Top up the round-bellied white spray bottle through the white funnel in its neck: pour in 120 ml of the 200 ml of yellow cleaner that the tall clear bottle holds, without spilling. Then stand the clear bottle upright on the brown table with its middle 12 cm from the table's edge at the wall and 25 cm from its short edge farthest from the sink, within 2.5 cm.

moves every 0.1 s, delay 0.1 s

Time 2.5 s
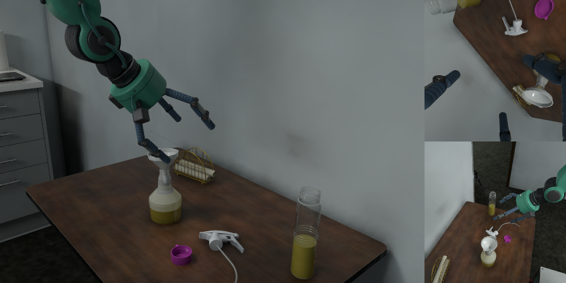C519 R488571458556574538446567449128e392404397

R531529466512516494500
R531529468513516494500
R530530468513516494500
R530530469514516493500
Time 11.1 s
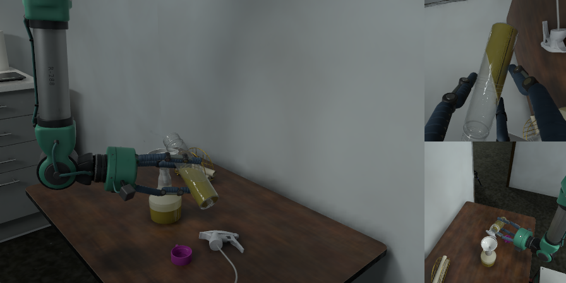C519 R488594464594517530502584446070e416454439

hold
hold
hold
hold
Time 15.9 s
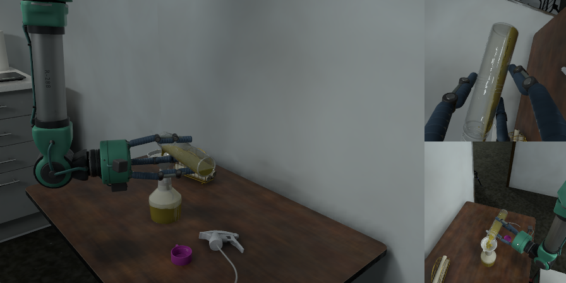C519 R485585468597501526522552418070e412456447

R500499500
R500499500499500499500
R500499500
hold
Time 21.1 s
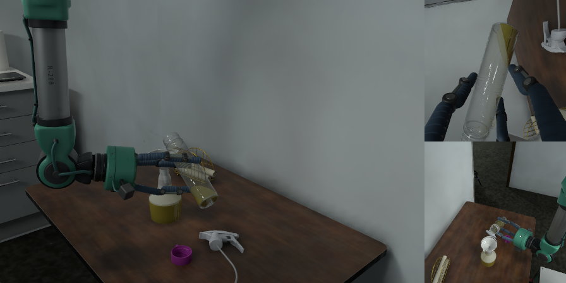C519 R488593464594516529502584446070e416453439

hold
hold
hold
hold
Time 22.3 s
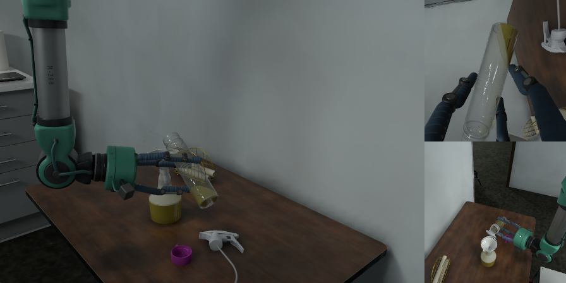C519 R488593464594516529502584446070e416453439

R518500500505500503500
R526500502508500505500
R534500505511500507500
R538500509513500509500
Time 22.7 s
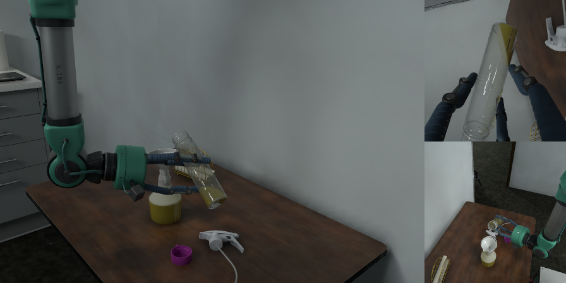C519 R493593464594517530500587451070e419453436

R540500512515501510500
R539501514516501511500
R536502514516501511500
R536501515516501511500
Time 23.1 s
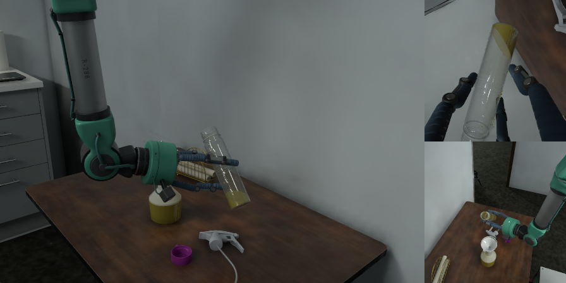C519 R511594469591524534486595472070e426451430

R534503515516501511500
R534504515516501510500
R532505515516501510500
R532507516517501510500
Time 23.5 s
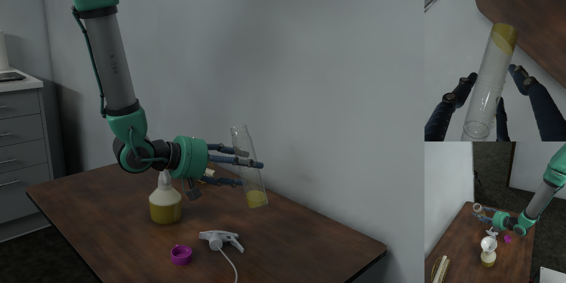C519 R524595475588529538473596491070e431451427

R531508516516501510500
R529510514515500509500
R527512513514500508500
R525516512513501507500
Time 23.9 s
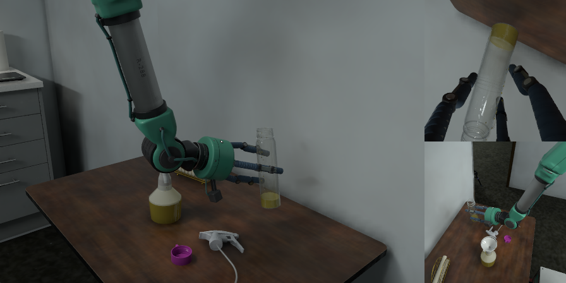C519 R538598482584532544458589516070e438456425

R522518511509501505500
R518520509506501504500
R513521506
R509520504
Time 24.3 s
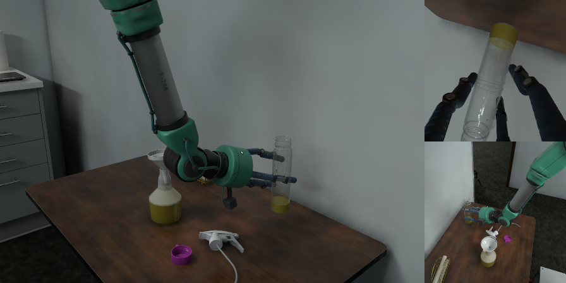C519 R547605487582532547452583528070e445464426

R505516502
R502513501
R500509501
R500506501
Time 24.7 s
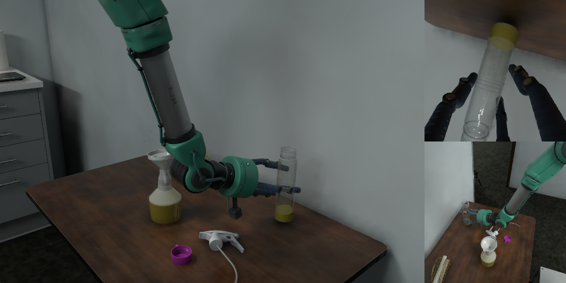C519 R550612488582532548451582529070e448471428

hold
hold
hold
R500500499500500500530
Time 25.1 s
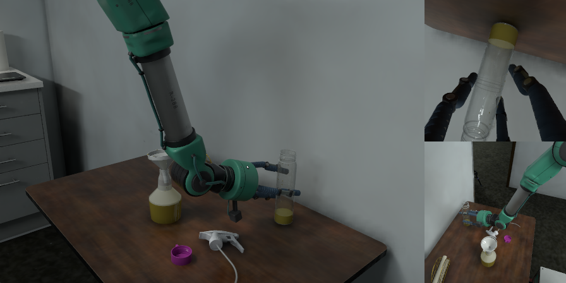C519 R550615489582532548451582529070e448473428

hold
hold
hold
hold
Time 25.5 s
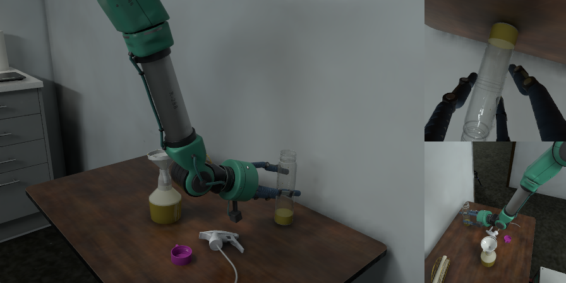C519 R550615488582532548451582529070e449473428

hold
hold
hold
R499499500500500500528
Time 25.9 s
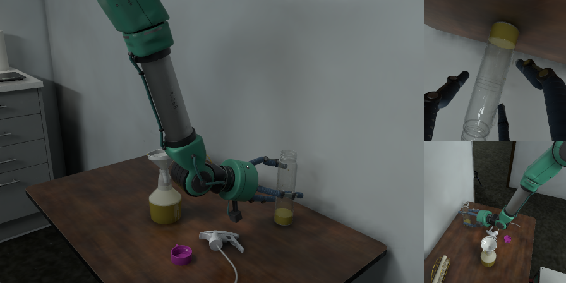C519 R550615488582532548451582529100e449473428

R496499498
R492498496
R486495492
R479491488
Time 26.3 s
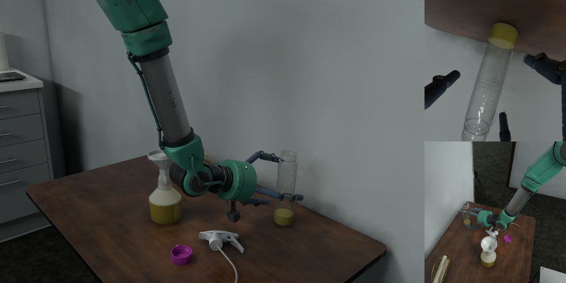C519 R549614488582532548451582529128e448472428

R471486484
R466481481
R464477480
R466475481
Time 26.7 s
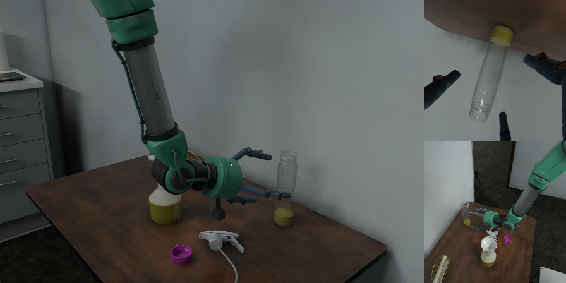C519 R538609481582532548451582529128e443464425

R473475485
R480479488
R487485492
R492490496
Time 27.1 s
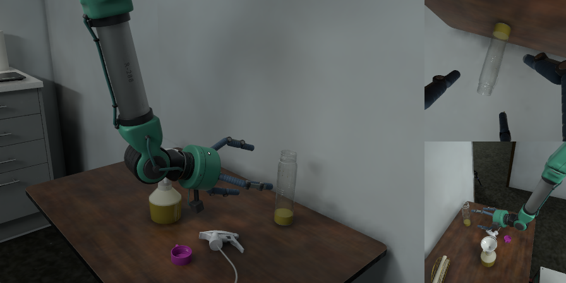C519 R526600475582532548451582529128e436453421

R497495499
Re505498501
hold
hold
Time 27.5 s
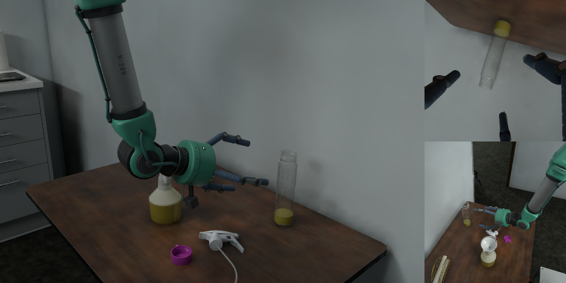C519 R524597473582532548451582529128e434450420

hold
hold
hold
hold
